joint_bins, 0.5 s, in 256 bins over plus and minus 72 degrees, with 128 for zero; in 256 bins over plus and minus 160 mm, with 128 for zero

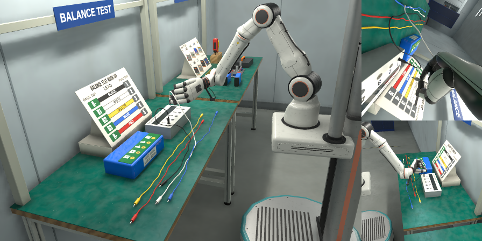R joints 23 28 119 81 81 108, 713 -27 188, 97 9 -23, -9 100 0, 0, tips 25 52 155, 26 78 157, 9 62 97, -14 59 87, -30 57 78. Torso joints 511. Base. Camera 229 1411 756, 26 -87 -42, -96 -26 -5

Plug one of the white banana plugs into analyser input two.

128 128 128 128 128 128 0 128 128 128 128 128 128 128 128 124 127 129 124 128 129 125 128 128 128 128
